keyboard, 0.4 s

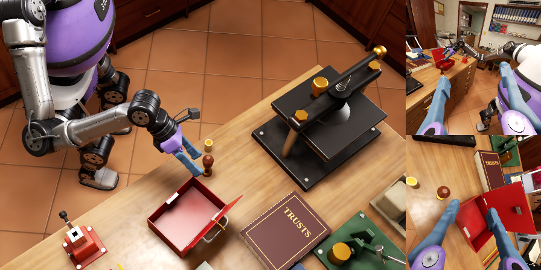R 19 990 515, 60 75 -28, 5 -39 -92, 56. L 38 787 1102, -46 7 -89, -82 -43 39, 100. Camera 1161, 3 86 52, 100 -4 0

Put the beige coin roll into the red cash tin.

R> a2 f31 w80 i10 e13 l4
